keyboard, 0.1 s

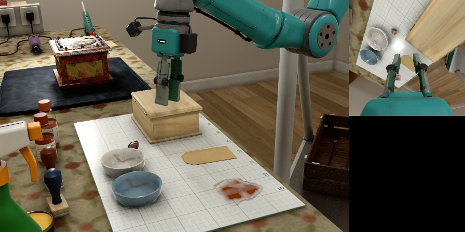R -24 285 803, -11 99 -9, 51 13 85, 32. Camera 401, -1 38 93, 100 4 0

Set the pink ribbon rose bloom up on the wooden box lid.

> a14 f2 s6 i1 e4 l1
